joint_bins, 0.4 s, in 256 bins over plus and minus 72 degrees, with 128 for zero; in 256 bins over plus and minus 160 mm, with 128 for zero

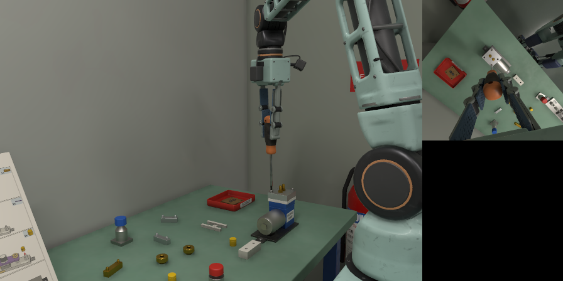R joints 13 11 -26 93 5 76 78, 390 -264 268, 0 0 -100, -88 47 0, 30. Torso joints 376. Base. Camera -69 605 402, 59 -79 -16, -80 -60 -2

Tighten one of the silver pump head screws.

122 131 119 126 131 129 202 39 128 128 128 128
